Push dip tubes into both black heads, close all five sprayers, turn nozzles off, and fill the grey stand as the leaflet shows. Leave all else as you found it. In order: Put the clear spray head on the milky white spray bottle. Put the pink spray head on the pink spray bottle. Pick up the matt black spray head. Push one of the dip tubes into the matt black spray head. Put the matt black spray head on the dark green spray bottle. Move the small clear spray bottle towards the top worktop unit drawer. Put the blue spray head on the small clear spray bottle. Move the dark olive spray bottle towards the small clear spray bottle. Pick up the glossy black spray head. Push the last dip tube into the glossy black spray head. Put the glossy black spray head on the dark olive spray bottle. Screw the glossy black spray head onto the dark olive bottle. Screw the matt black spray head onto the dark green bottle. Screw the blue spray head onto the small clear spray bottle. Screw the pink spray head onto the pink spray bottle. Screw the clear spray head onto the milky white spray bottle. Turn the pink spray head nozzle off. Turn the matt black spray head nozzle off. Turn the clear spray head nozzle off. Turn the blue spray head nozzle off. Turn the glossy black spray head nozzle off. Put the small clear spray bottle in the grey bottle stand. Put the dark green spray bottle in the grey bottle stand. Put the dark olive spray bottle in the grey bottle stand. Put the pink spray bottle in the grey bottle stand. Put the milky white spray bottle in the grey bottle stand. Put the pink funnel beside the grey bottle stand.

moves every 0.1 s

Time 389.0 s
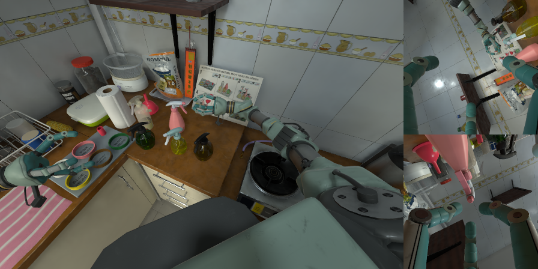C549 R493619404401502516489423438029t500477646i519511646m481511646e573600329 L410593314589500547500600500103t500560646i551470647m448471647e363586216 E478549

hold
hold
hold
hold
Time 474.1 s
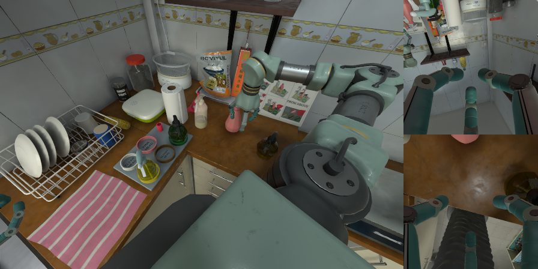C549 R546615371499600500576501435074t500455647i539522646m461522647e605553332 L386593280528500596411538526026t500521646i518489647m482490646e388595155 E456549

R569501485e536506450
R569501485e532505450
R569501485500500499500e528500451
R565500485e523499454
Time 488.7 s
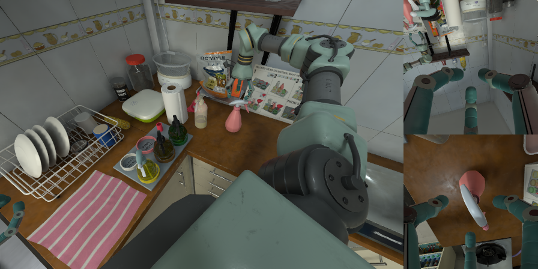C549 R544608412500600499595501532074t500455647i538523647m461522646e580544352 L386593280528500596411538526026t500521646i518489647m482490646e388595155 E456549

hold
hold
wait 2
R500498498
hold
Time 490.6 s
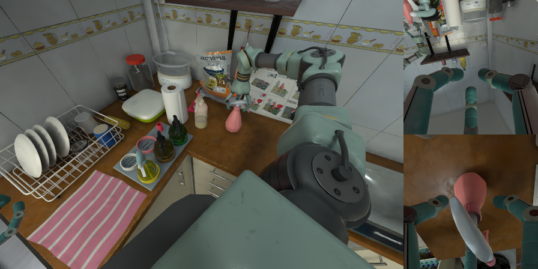C549 R546626412500600500595500531074t500455647i538523647m461522646e580549352 L386593280528500596411538526026t500521646i518489647m482490646e388595155 E456549

R500500498500500500500
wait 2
Rt500504500i497498500m504498500
Rt500505500i496497500
Rt500505500i496497500m504498500
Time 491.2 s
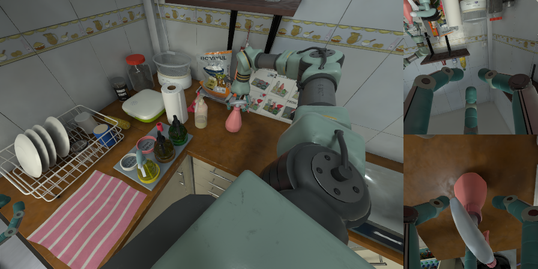C549 R546626412500600500595500531068t500458647i537521647m463521646e580550352 L386593280528500596411538526026t500521646i518489647m482490646e388595155 E456549

Rt500505500i496497500m504498500
Rt500505500i496498500m504498500
Rt500505500i495498500m504498500
Rt500506500i495498500m504498500
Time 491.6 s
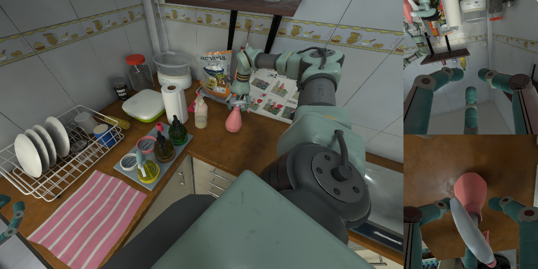C549 R546626412500600500595500531057t500464647i532518647m468519646e580550352 L386593280528500596411538526026t500521646i518489647m482490646e388595155 E456549

Rt500505500i496497500m504498500
Rt500506500i496497500m504498500
Rt500506500i496497500m504498500
Rt500505500i496498500m504498500
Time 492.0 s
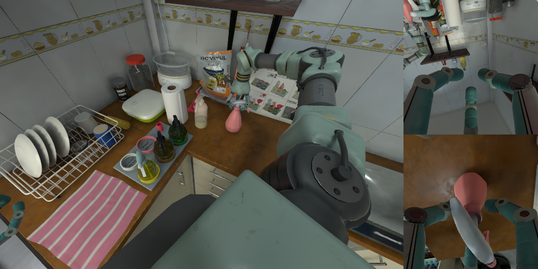C549 R546626412500600500595500531047t500471647i527516647m472517646e580550352 L386593280528500596411538526026t500521646i518489647m482490646e388595155 E456549

Rt500505500i496498500m504498500
Rt500506500i496498500m503498500
Rt500501500i496498500m503498500
Ri496497500m504498500
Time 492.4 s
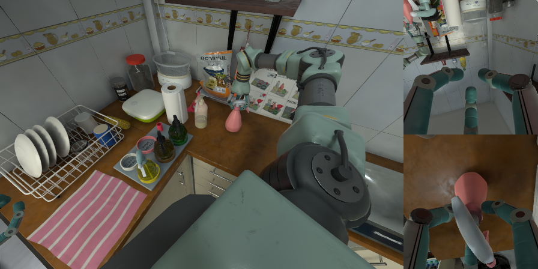C549 R546626412500600500595500531035t500477647i522513647m476514646e580550352 L386593280528500596411538526026t500521646i518489647m482490646e388595155 E456549

Rt500498500i496497500m504498500
Ri496497500m499500500
Rt500502499i498499499m501499499
Rt500509497i491495496m509495496
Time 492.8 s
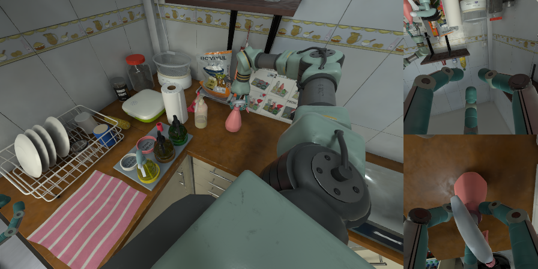C549 R546626412500600500595500531033t500476647i519511647m476513647e580550352 L386593280528500596411538526026t500521646i518489647m482490646e388595155 E456549

Rt500514495i485492492m517491493
Rt500510496i487493493m514492494
Rt500510495i485492492m515491493
Rt500510496
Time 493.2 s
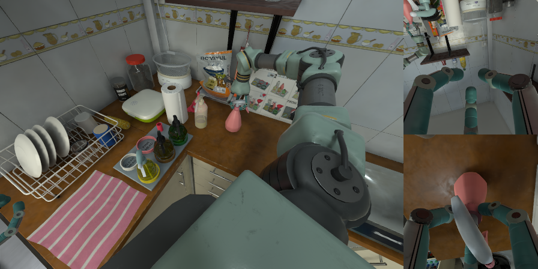C549 R546626412500600500595500531029t500479646i518510646m478512646e580550352 L386593280528500596411538526026t500521646i518489647m482490646e388595155 E456549

Ri486492493
Rm516492493
hold
Rt500511495i485491492
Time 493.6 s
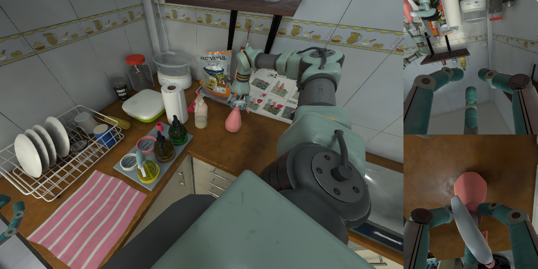C549 R546626412500600500595500531029t500479646i518510646m478513646e580550352 L386593279528500596411538526026t500521646i518489647m482490646e388595155 E456549

Rm517491492
Ri484491492
Rt500511495i484491491m518490492
R500497498t500512495i483490491
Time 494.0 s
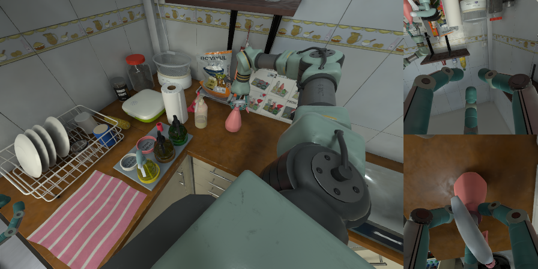C549 R546626412500600500595500531028t500479646i518510646m479513646e580550352 L386593279528500596411538526026t500521646i518489647m482490646e388595155 E456549

Rm518490491
Rm519490491
Rt500513494i482490490
Ri481490490m519489490
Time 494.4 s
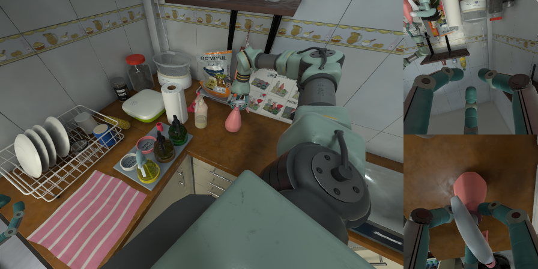C549 R546626412500600500595500531028t500479646i518510646m479513646e580550352 L386593279528500596411538526026t500521646i518489647m482490646e388595155 E456549

hold
Rt500514494i480489489m520488490
Rm521488489
hold
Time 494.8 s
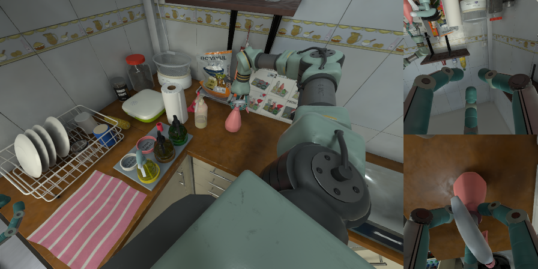C549 R546626412500600500595500531028t500479646i518510646m479512646e580550352 L386593279528500596411538526026t500521646i518489647m482490646e388595155 E456549

hold
R500484498
R499471497e501488498
R495460493
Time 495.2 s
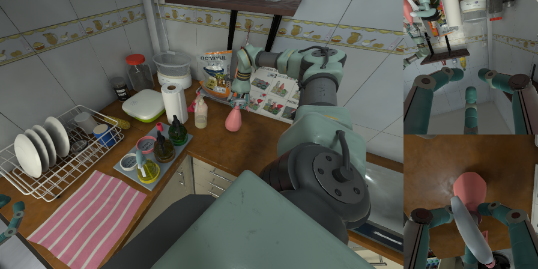C549 R546624412500600500595500531028t500479646i518510646m479512646e580548351 L386593279528500596411538526026t500521646i518489647m482490646e388595155 E456549

R490456487
R481457476
R472457467
R467459460
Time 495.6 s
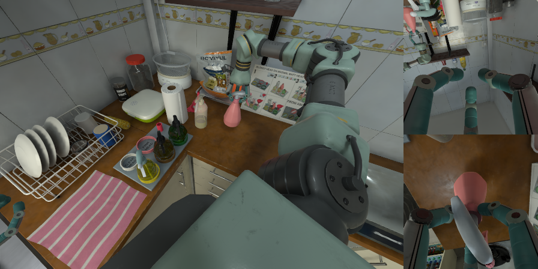C549 R540609406500600500595500531028t500479646i518510646m479512646e583545350 L386593279528500596411538526026t500521646i518489647m482490646e388595155 E456549

R465459458
R465460457
R464460457
R464460457
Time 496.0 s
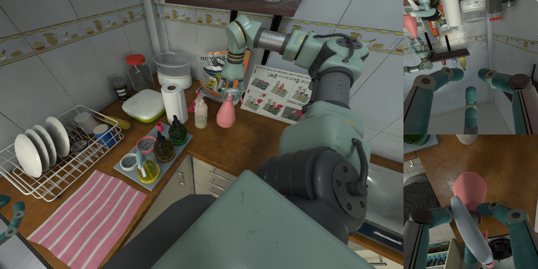C549 R528596392500600501595500531028t500479646i518510646m479512646e584542349 L386593280528500596411538526026t500521646i518489647m482490646e388595155 E456549

R464460457
R465460457
R465460457
R465460458e479474506
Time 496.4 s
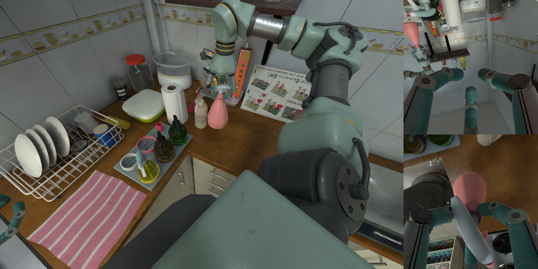C549 R518585380500600501595500531028t500479646i518510646m479512646e580536350 L386593280528500596411538526026t500521646i518489647m482490646e388595155 E456549

R465460457
R464460458i480490489m522489488
R467462459
R477473471
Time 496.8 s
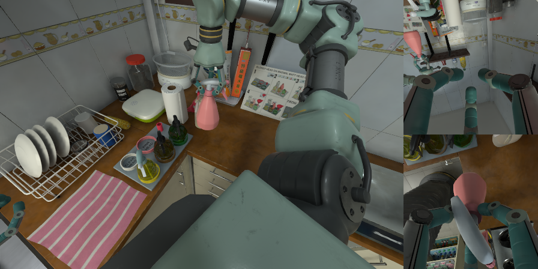C549 R505572366500600501595500531028t500479646i518510646m479513646e572527352 L386593280528500596411538526026t500521646i518489647m482490646e388595155 E456549

R488485484
R497494494
hold
hold
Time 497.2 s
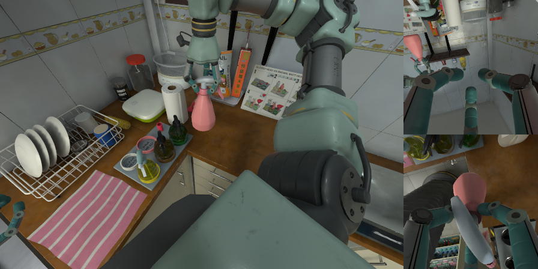C549 R501567361500600500595500531028t500480646i518510646m479513646e569524353 L386593280528500596411538526026t500521646i518489647m482490646e389595155 E456549

hold
hold
hold
R500499499
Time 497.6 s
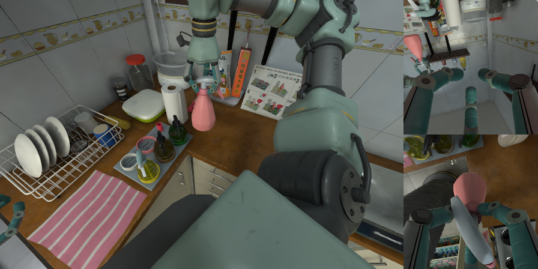C549 R501567361500600500595500531028t500480646i518510646m479513646e569524353 L386593280528500596411538526026t500521646i518489647m482490646e388595155 E456549

hold
hold
hold
hold
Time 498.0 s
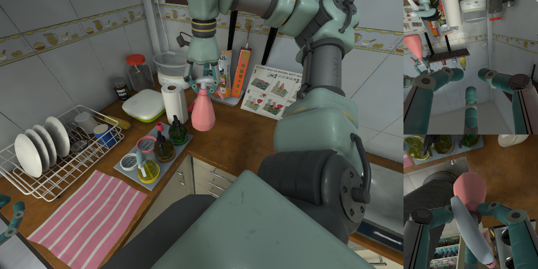C549 R501568361500600500595500531028t500480646i518510646m479513646e569525353 L386593280528500596411538526026t500521646i518489647m482490646e388595155 E456549

R501498499 B500500504
B500500517
B500500535
B500500550
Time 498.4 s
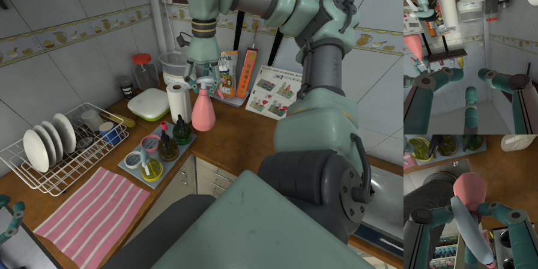C549 R501568361500600500595500531028t500480646i518510646m479513646e569525353 L386593279528500596411538526026t500521646i518489647m482490646e388595155 E456549

B500500556
B500500552
B500500540
B500500522
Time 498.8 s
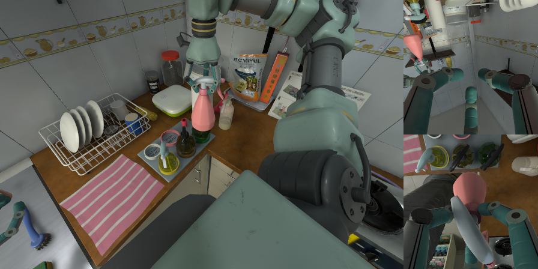C549 R501568361500600500595500531028t500480646i518510646m479513646e570525353 L386593280528500596411538526026t500521646i518489647m482490646e389595155 E456549

hold
hold
hold
hold
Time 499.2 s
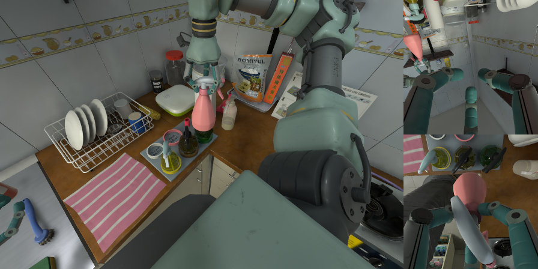C549 R501568361500600500595500531028t500480646i518510646m479513646e569525353 L386593279528500596411538526026t500521646i518489647m482490646e388595155 E456549

hold
hold
hold
Ri479491489m521487488
